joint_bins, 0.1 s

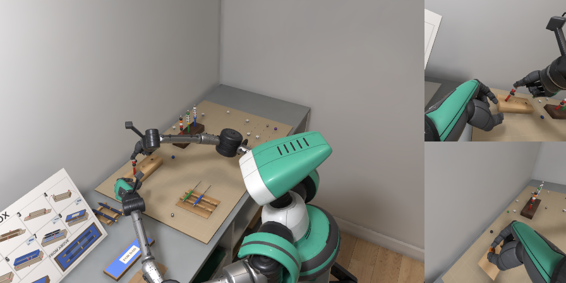R joints 118 14 -78 61 47 -102 131, 741 -111 146, 55 19 -81, 17 -98 -11, 3, tips 16 33 125, 16 58 126, 6 44 68, -10 41 61, -22 40 55. L joints 100 45 -72 94 86 -34 67, 667 15 127, 4 -87 -50, -100 0 -9, 11, tips 15 -28 125, 15 -66 125, 6 -43 74, -10 -41 66, -22 -39 60. Torso joints 123. Base. Camera 10 905 1092, 29 -76 -58, -93 -36 1

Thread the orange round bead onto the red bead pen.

129 127 129 126 128 127 126 0 128 128 128 128 128 128 128 128 128 128 128 128 128 128 128 128 128 128 128 128 128 128 31 128 128 128 128 128 128 128 128 128 128 128 128 128 128 128 128 128 128 128
